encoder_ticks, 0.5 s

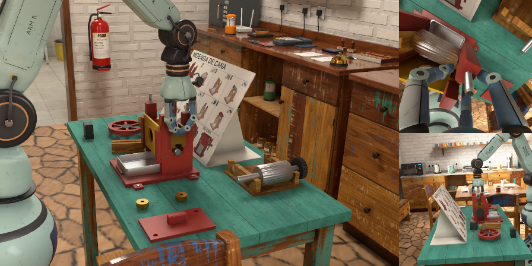R joints -11 7 116 -4 47 104, 383 75 138, 1 -1 -100, -1 -100 1, 14, tips 0 -32 145, 6 4 143, -3 4 145. Torso joints 206. Base. Camera -23 -994 540, 38 86 -34, 92 -39 2
1920,2126,3367,2006,2580,3230,14,0,-32,145,6,4,143,-3,4,145,206,0,0,2048

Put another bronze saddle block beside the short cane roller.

1922,2140,3377,2003,2556,3232,36,0,5,125,-30,-17,103,33,-19,99,206,0,0,2048
